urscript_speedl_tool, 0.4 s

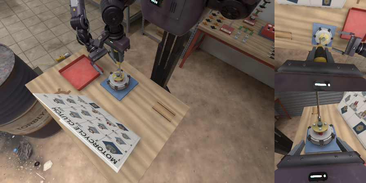R -150 603 490, 64 54 -55, -66 0 -75, 110. L -71 436 413, 1 100 2, -79 -1 61, 29. Base. Camera 1539, 4 88 47, 100 -4 0

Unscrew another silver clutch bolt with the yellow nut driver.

speedl(in_tool([0.000, 0.000, 0.000, 0.00, 0.00, 0.00]), a=5) # right
rq_move(0) # right
speedl(in_tool([-0.002, -0.002, 0.001, -0.02, 0.01, -0.79]), a=5) # left
rq_move(254) # left
set_base([0.000, 0.000, 0.000])
